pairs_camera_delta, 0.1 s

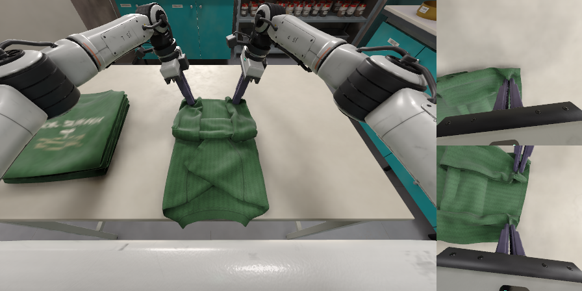R 69 -177 608, -24 56 80, -3 -82 57, 5. L -106 -174 607, 24 56 79, -2 -81 58, 5. Base. Head 0 55. Camera 1225, 0 -57 -82

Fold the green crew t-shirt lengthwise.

R: position x=-1 y=+1 z=+4 rotation rx=+0.0 ry=+0.6 rz=-0.4 grip=+2 | L: position x=+0 y=+1 z=+4 rotation rx=+0.2 ry=-0.5 rz=+0.5 grip=+2
